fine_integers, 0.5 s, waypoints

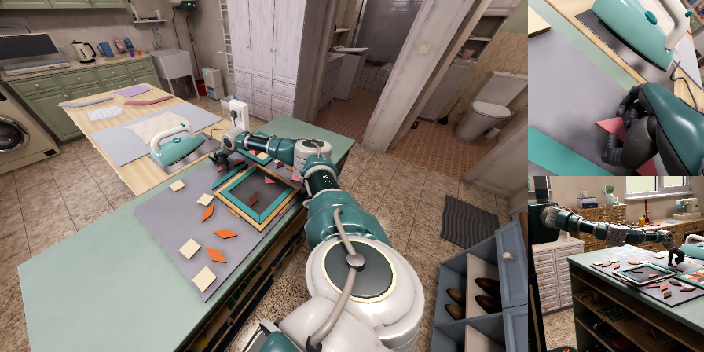R 678 -401 14, -1 0 -100, 100 8 -1, 16, tips 17 25 106, 17 67 108, 6 43 70, -10 40 62, -21 40 56. Base. Head -48 44. Camera 109 -67 574, 48 -54 -70, -75 -66 0
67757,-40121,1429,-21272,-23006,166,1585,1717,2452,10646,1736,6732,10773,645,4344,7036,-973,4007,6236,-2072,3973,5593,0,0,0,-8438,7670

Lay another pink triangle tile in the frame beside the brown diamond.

62857,-39126,5429,-24604,-19490,138,118,1712,3008,10512,1861,6013,10526,646,4349,6444,-962,4089,5767,-2104,4058,5271,-24,-34,3,-8344,7687
